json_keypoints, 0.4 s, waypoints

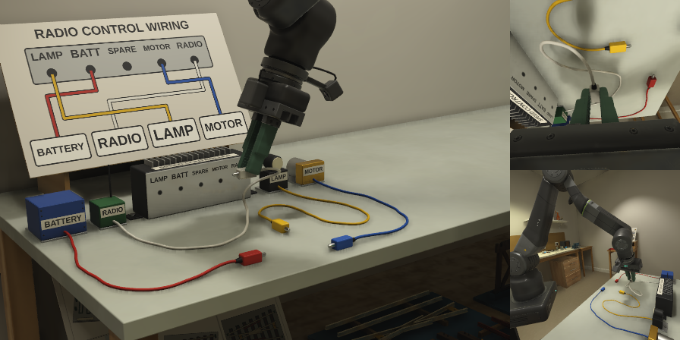R 595 -100 93, 32 27 -91, -64 76 0, 13. Camera 391 922 355, 18 -95 -25, -98 -18 -2
{"arm": {"points": [557.3, -133.1, 201.9, 606.0, -113.0, 92.8, 584.8, -87.8, 92.9]}}

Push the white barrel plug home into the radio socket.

{"arm": {"points": [535.2, -135.2, 198.2, 586.5, -140.6, 89.4, 584.7, -120.7, 89.4]}}
